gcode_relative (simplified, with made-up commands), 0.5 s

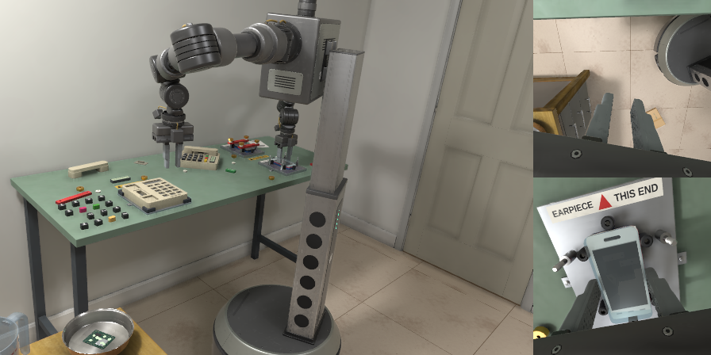R 165 -362 43, 0 0 -100, -43 -90 0, 55. L 279 470 237, -1 0 -100, -65 -76 0, 23. Base. Camera -369 1586 692, 28 -89 -35, -94 -33 10

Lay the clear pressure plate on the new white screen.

T1 G91 G1 X-0.3 Y-0.7 Z-0.7 A-0.1 B-0.1 C-0.5 S65.9
